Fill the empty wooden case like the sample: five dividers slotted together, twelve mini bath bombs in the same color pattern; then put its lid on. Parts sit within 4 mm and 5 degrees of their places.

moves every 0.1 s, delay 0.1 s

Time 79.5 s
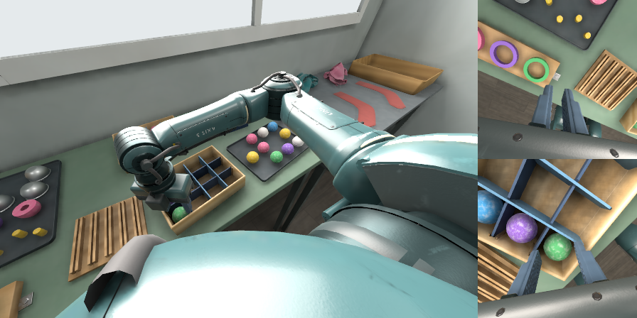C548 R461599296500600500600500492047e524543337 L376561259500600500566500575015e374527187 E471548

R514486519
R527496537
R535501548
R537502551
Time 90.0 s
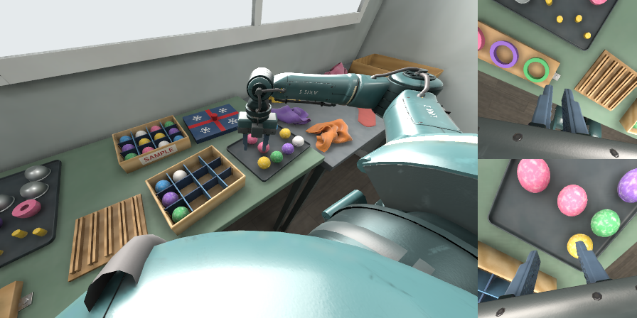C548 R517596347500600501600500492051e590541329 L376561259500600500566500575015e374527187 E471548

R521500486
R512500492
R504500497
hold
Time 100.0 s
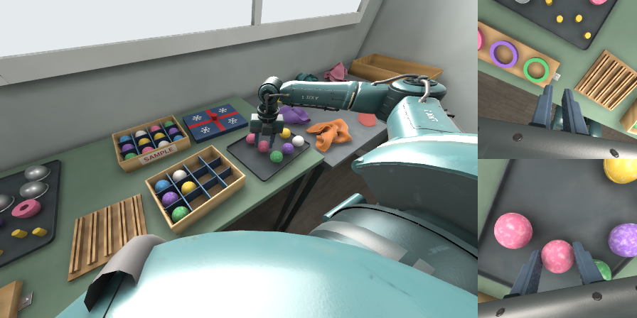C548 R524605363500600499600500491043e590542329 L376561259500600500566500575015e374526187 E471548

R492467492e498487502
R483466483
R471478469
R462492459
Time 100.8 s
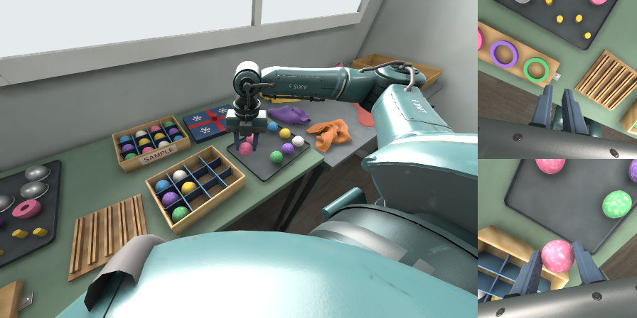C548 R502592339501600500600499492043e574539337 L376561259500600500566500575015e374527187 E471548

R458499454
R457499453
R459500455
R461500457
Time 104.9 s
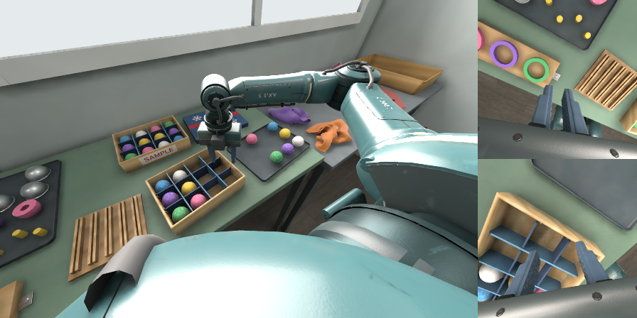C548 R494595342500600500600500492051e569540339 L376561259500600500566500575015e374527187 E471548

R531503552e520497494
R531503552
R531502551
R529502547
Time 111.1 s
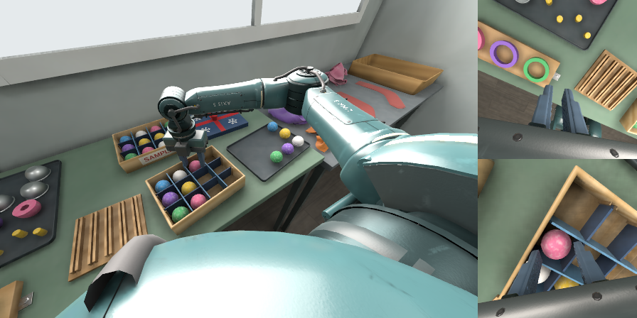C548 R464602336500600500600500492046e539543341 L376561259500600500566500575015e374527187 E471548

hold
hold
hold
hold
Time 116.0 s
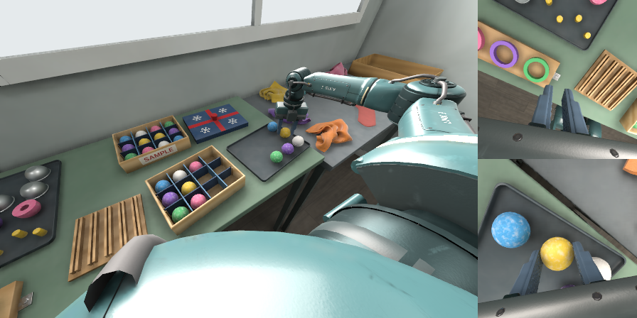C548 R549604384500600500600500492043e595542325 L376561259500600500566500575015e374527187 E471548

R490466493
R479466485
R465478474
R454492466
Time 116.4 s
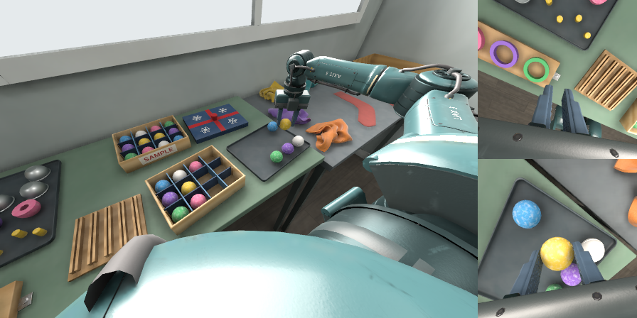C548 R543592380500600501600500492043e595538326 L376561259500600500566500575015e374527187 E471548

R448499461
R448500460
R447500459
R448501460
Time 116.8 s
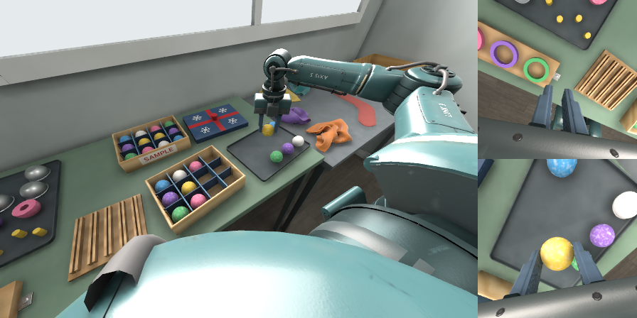C548 R522591363500600500600500492043e587538331 L376561259500600500566500575015e374527187 E471548

R447501459e467499517
R447500459e461497517
R447499459e456498516
R447500460e452500514
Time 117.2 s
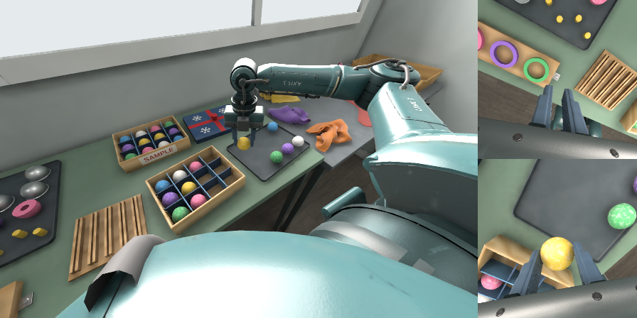C548 R499592345501600500600499492043e571538338 L376561259500600500566500575015e374527187 E471548

R448500460e449500511
R452500463e450500507
R463499471e462498503
R475500480e473499501
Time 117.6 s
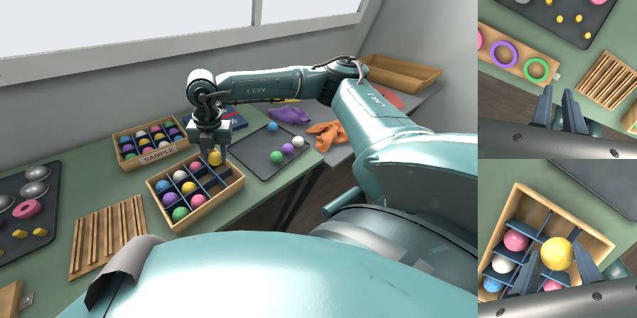C548 R478592329501600500600499492043e550538341 L376561259500600500566500575015e374527187 E471548

R488500490e487501500
R496500497
hold
hold
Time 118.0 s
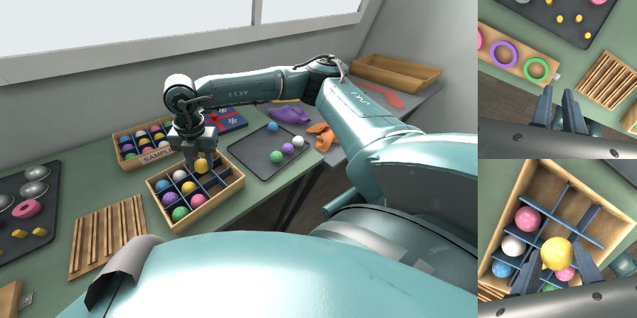C548 R474591325500600499600500492043e546538341 L376561259500600500566500575015e374527187 E471548

R501514501501500501500
R501527501
R501527500
R500517500
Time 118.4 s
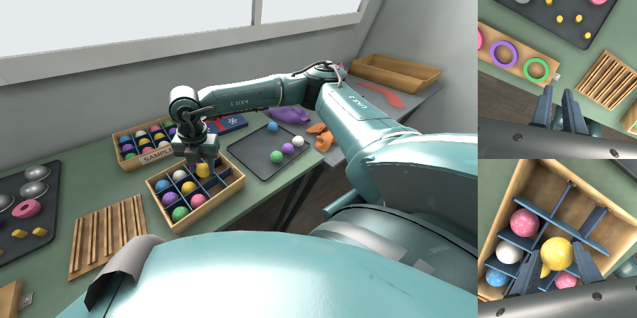C548 R474600325500600500600500492043e547542341 L376561259500600500566500575015e374527187 E471548

R500508500
hold
hold
R500500500500500500504
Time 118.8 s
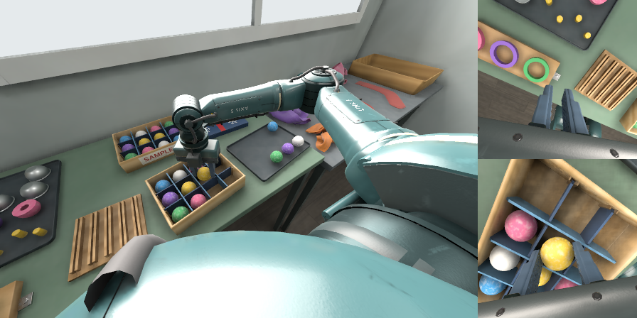C548 R474602325500600500600500492043e547543341 L376561259500600500566500575015e374527187 E471548

hold
hold
hold
hold
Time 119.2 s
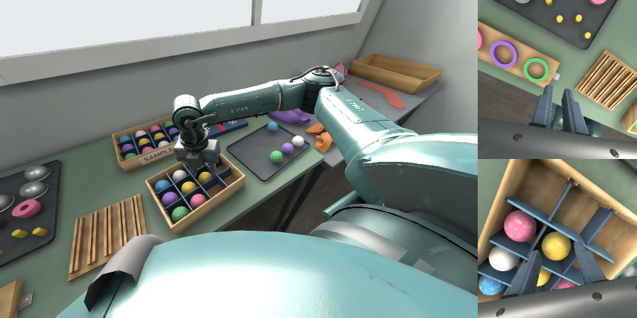C548 R474602325500600500600500492047e547543341 L376561259500600500566500575015e374527187 E471548

hold
R499495500
R499488500
R499480500
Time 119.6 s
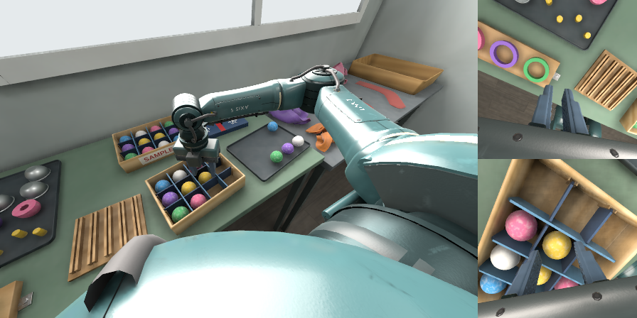C548 R474599325499600500600501492047e547542341 L376561259500600500566500575015e374527187 E471548

R504478502500500499504
R521486512
R541496522
R552501528
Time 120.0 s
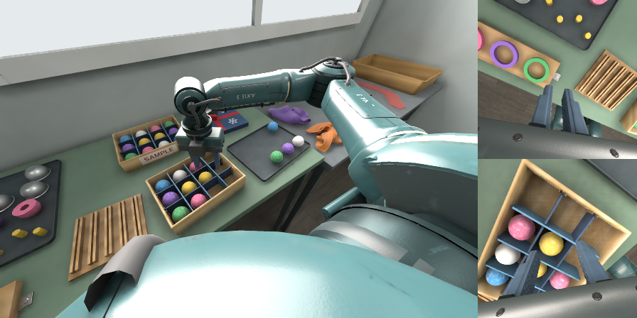C548 R485594332500600500600500492051e556539341 L376561259500600500566500575015e374527187 E471548

R555502530
R556502530
R555502530e552497481
R555502530
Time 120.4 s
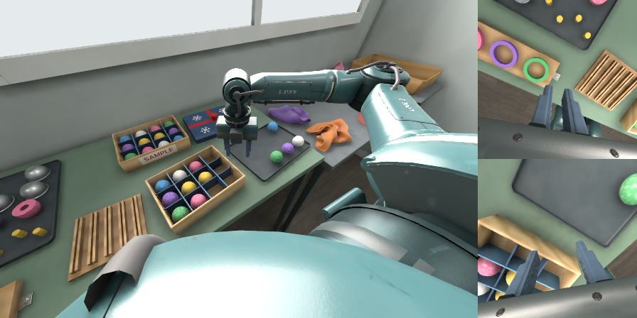C548 R506594343500600501600500492051e580539334 L376561259500600500566500575015e374527187 E471548

R555502529499500500500
R556503529
R557502530
R555502530
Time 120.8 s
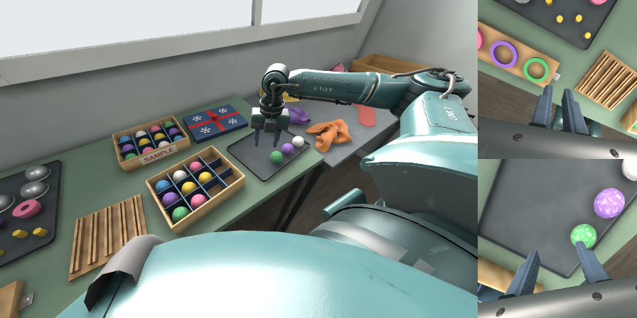C548 R529596356499600500600501492051e597539324 L376561259500600500566500575015e374527187 E471548

R555502530
R553502528
R550502526
R539501520
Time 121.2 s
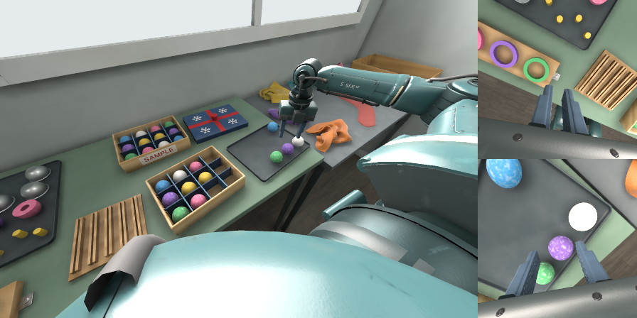C548 R552596368499600500600501492051e606539316 L376561259500600500566500575015e374527187 E471548

R527500514
R513500507
hold
hold
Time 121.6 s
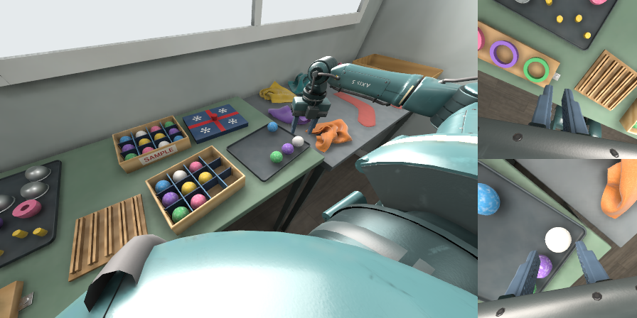C548 R560596372499600500600501492051e607539314 L376561259500600500566500575015e374527187 E471548

hold
hold
R500517502
R501533504
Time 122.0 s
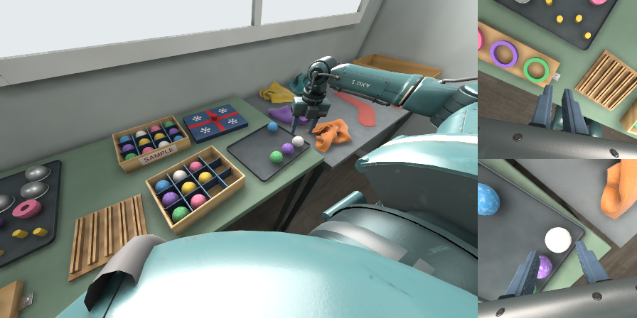C548 R559599372500600500600500492051e607540314 L376561259500600500566500575015e374527187 E471548

R501532503
R501519501
R500508499
hold
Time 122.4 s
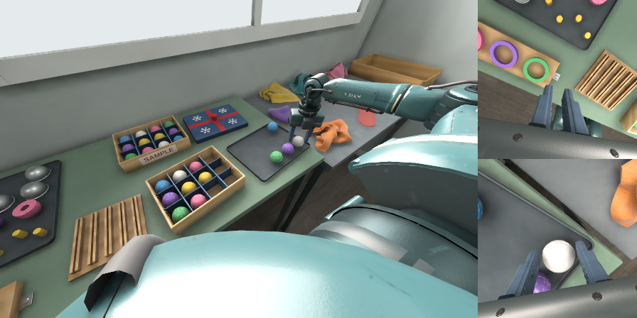C548 R560608373500600500600500492051e606541315 L376561259500600500566500575015e374527187 E471548

hold
R500500500500500499490
hold
hold
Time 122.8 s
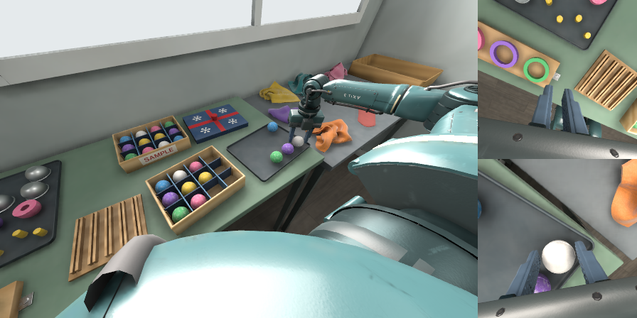C548 R560608373500600500600500492044e606541315 L376561259500600500566500575015e374527187 E471548

hold
hold
R500500500500500500497
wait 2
R500496500
R500491500
R500481500
R498472499
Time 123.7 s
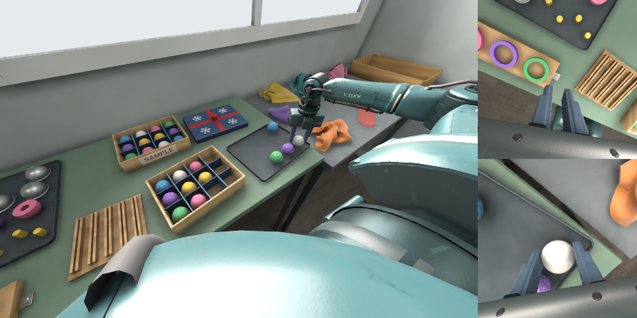C548 R560604373501600500600500492043e606541315 L376561259500600500566500575015e374527187 E471548

R490466493
R479466486500500501500
R465478475e496494505 Le500501500
R453492466
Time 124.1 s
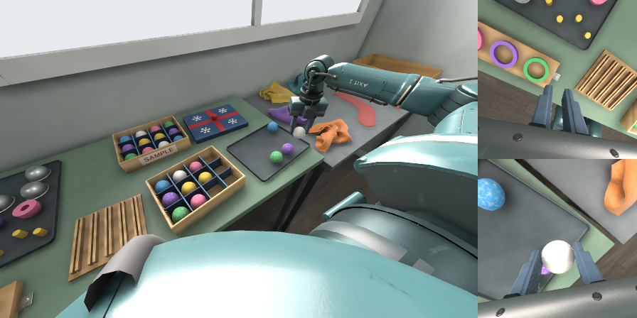C548 R554592368500600501600500492043e606539315 L376561259500600500566500575015e374527187 E471548

R447499461
R447501460
R447500460
R446500460e471499525
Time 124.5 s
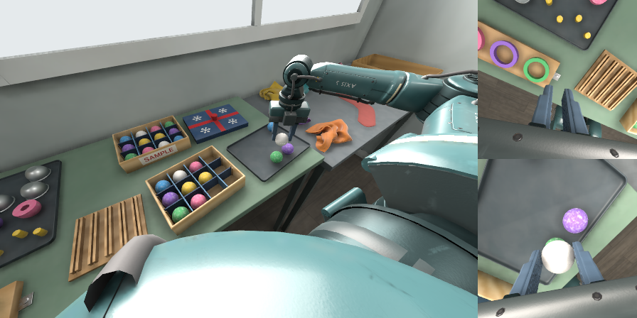C548 R532592352500600500600500492043e599539322 L376561259500600500566500575015e374527187 E471548

R446500461e464498527
R447500461500500500500e459499527
R447500460e452500527
R446500460e446500525
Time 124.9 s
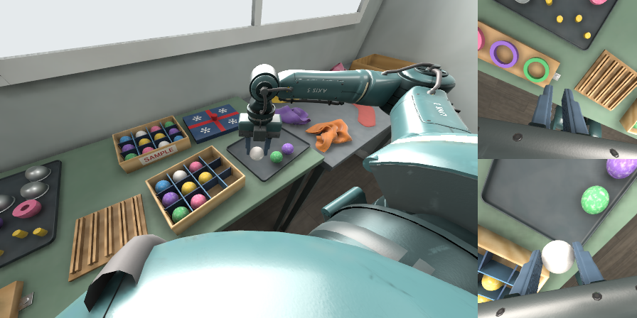C548 R509592335501600500600499492043e581538334 L376561259500600500566500575015e374527187 E471548

R448500462e444500520
R452500464e443499514
R462500471e455499509
R473500480500500501500
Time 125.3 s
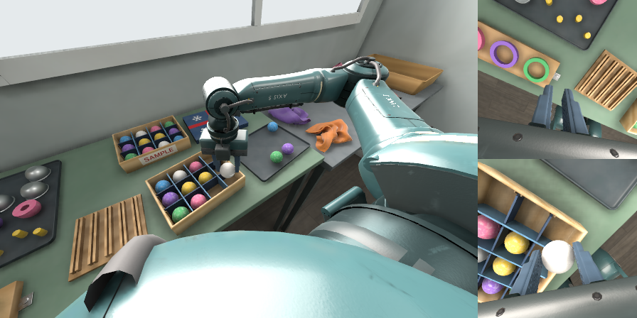C548 R489592319501600500600499492043e558538341 L376561259500600500566500575015e374527187 E471548

R487499491
hold
R500500500
hold
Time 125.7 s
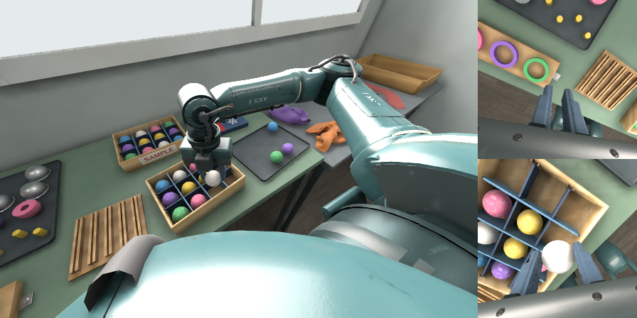C548 R484592315500600500600500492043e553538341 L376561259500600500566500575015e374527187 E471548

R500502500
R501514501
R501526501
R501526501
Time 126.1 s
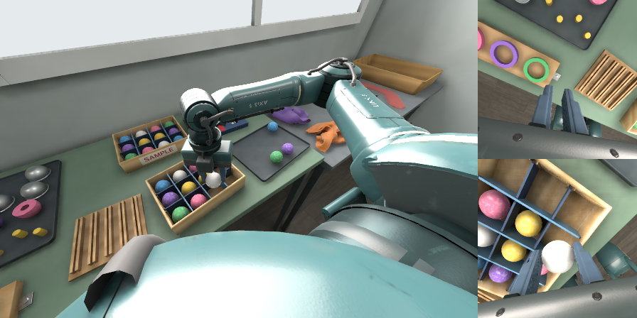C548 R484597315500600500600500492043e554541341 L376561259500600500566500575015e374527187 E471548

R500518500
R500509500
hold
hold
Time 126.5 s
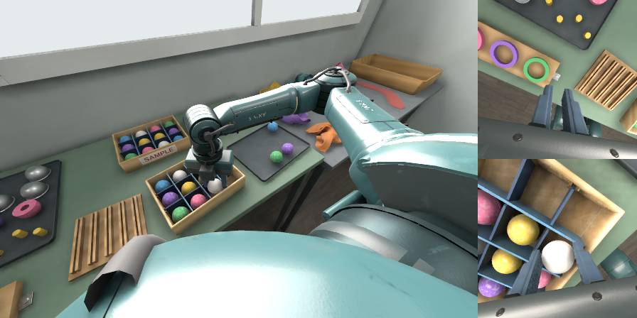C548 R484602316500600500600500492043e554543341 L376561259500600500566500575015e374527187 E471548

R500501500500500500503
hold
hold
hold
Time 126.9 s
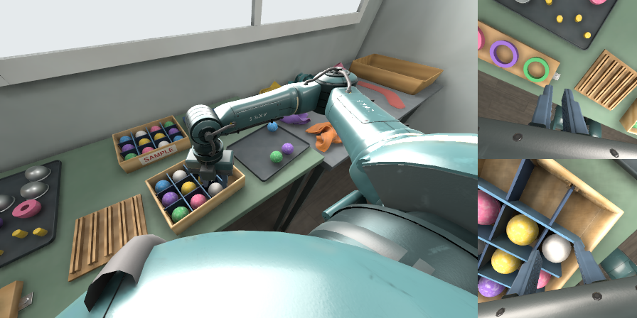C548 R484602316499600500600501492046e554543341 L376561259500600500566500575015e374527187 E471548

hold
hold
hold
hold
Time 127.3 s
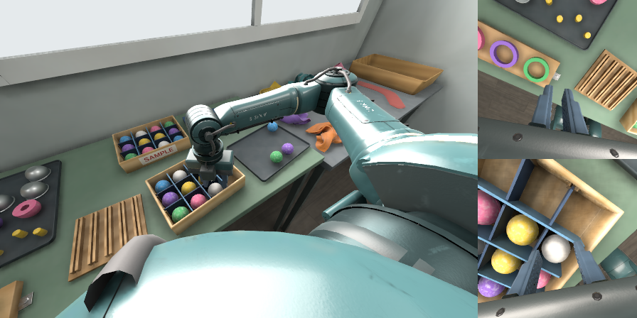C548 R484602316500600500600500492046e554543341 L376561259500600500566500575015e374527187 E471548

hold
hold
hold
hold
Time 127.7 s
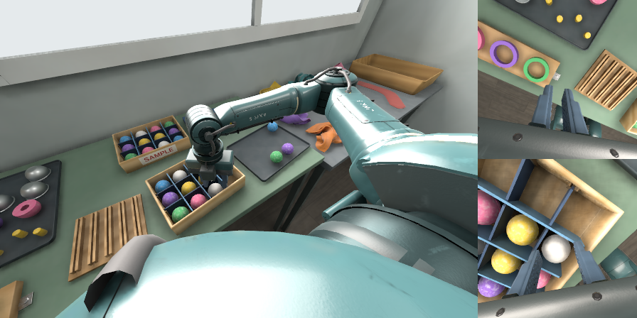C548 R484602316500600500600500492046e554543341 L376561259500600500566500575015e374527187 E471548

R499495500
R499489500
R499481500
R503478502500500500505
R521485514
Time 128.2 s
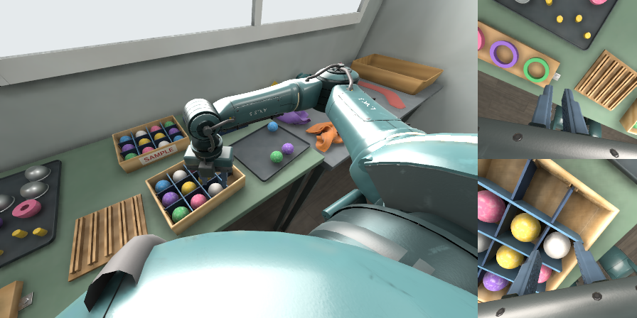C548 R484596316500600500600500492046e555540341 L376561259500600500566500575015e374527187 E471548

R542496528
R553503536
R556504538499500499500
R556503537e559497475
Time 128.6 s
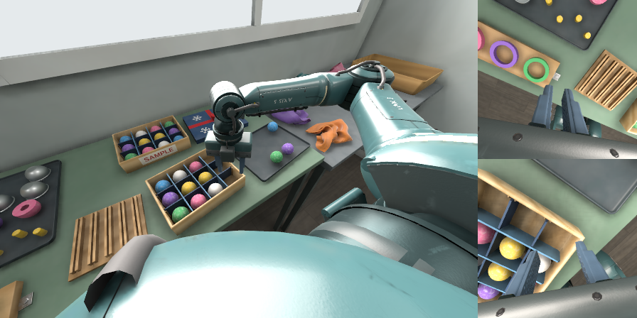C548 R504595329499600500600501492051e578540335 L376561259500600500566500575015e374527187 E471548

R557503537e554497471
R556503537e546497471
R552503534
R541502527
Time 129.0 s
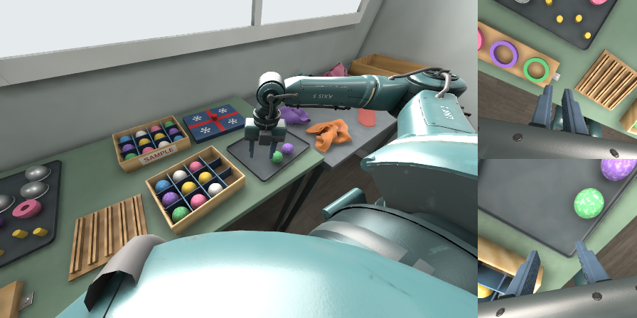C548 R524596343500600500600500492051e598539323 L376561259500600500566500575015e374527187 E471548

R528502518
R514501510
hold
hold
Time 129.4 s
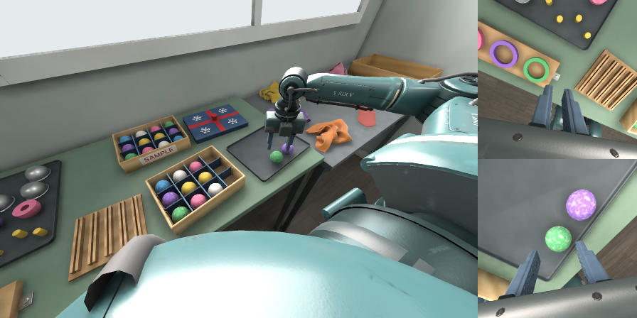C548 R535597350500600500600500492051e603539319 L376561259500600500566500575015e374527187 E471548

hold
hold
R500517497
R500533495
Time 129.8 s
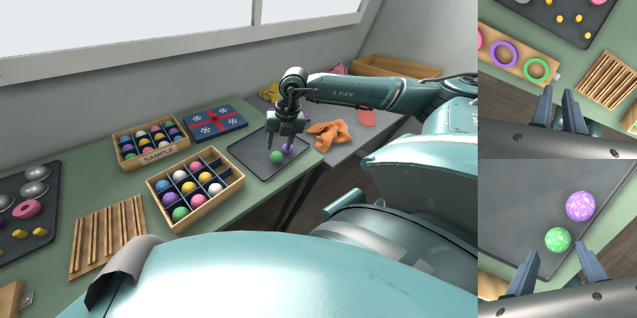C548 R535599349500600500600500492051e603539319 L376561259500600500566500575015e374527187 E471548

R501531496
R500519498
R500509500
R500503500
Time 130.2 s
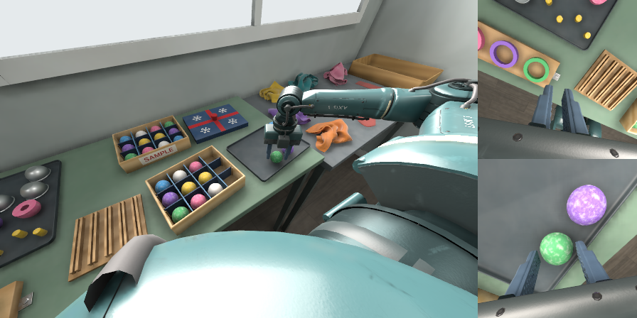C548 R535609348500600500600500492051e602541319 L376561259500600500566500575015e374527187 E471548

hold
R500499500500500500490
hold
hold
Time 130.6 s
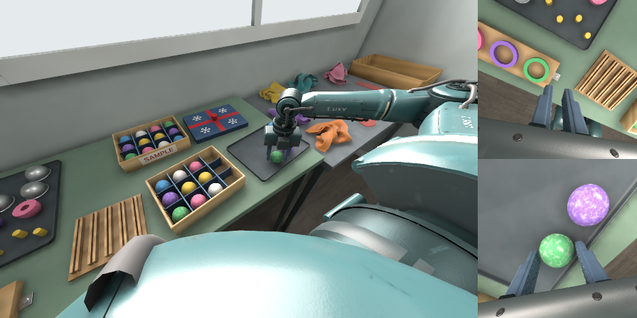C548 R535608348500600500600500492044e602541319 L376561259500600500566500575015e374527187 E471548

R500500500
hold
R500500500500500500497
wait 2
R500496500
R500491500
R500481500
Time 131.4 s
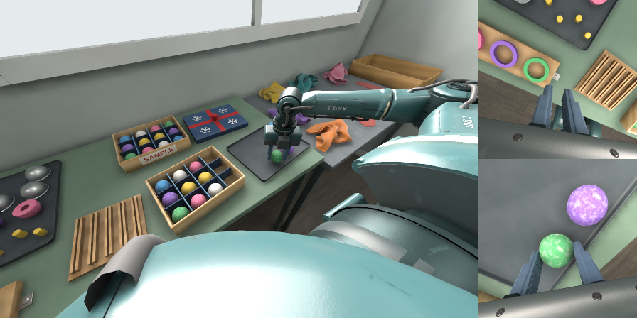C548 R535607348500600500600500492043e602541319 L376561259500600500566500575015e374527187 E471548

R498473500
R490467499
R479466499
R462477498
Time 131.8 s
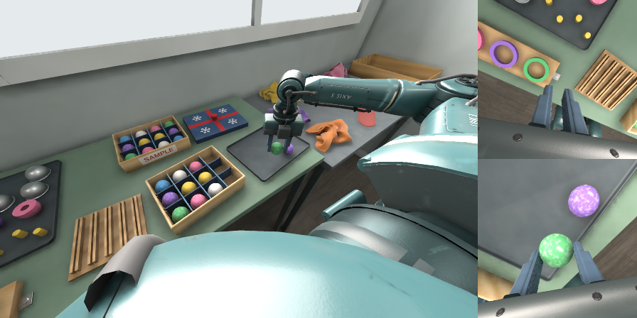C548 R530594348500600500600500492043e600539321 L376561259500600500566500575015e374527187 E471548

R448491498500500500500e459495531 Le500500500
R441499497
R439500496
R441501496
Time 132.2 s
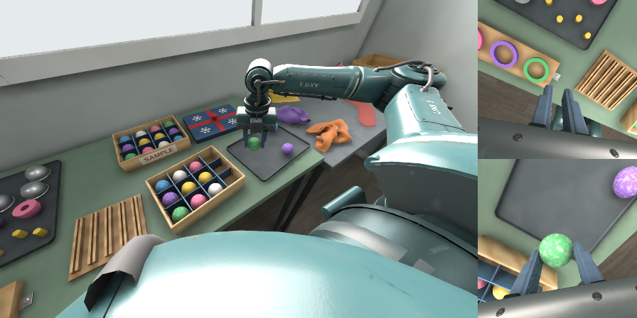C548 R504592347501600500600499492043e581538334 L376561259500600500566500575015e374527187 E471548

R441500496
R443500496
R448500496
R459500497e461498506
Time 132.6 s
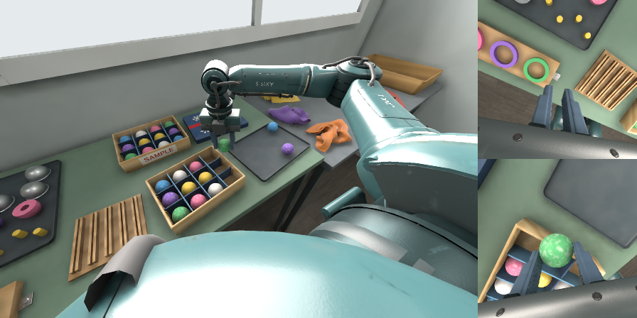C548 R481592345501600500600499492043e557539341 L376561259500600500566500575015e374527187 E471548

R472500498e474497501
R487500500e488499501
Re497500500
hold
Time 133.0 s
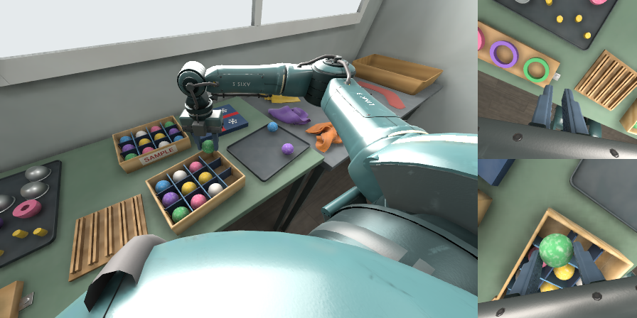C548 R476592345500600500600500492043e550538341 L376561259500600500566500575015e374527187 E471548

hold
hold
hold
R499513500
R497526500
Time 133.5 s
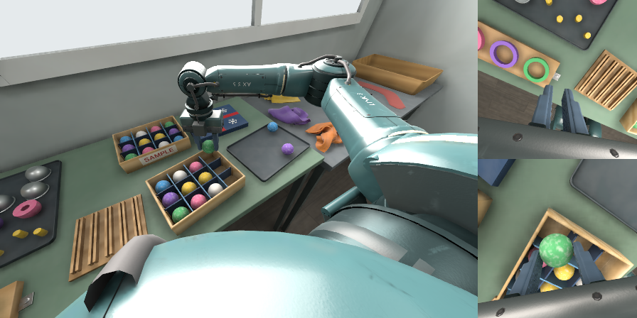C548 R475596345500600500600500492043e550539341 L376562259500600500566500575015e374527187 E471548

R498527500
R499518500
R500508500
R500502500
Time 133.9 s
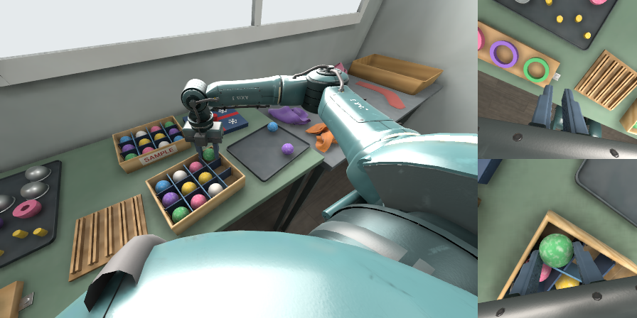C548 R475602345500600500600500492043e549543341 L376562259500600500566500575015e374527187 E471548

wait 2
R500501500501500500503
hold
R500501500500500500500
hold
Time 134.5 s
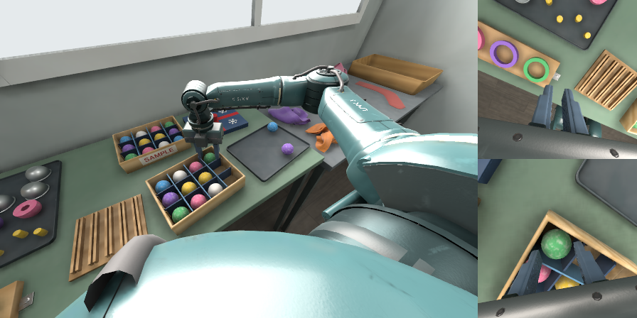C548 R475602345500600500600500492046e550543341 L376562259500600500566500575015e374527187 E471548

hold
hold
hold
hold
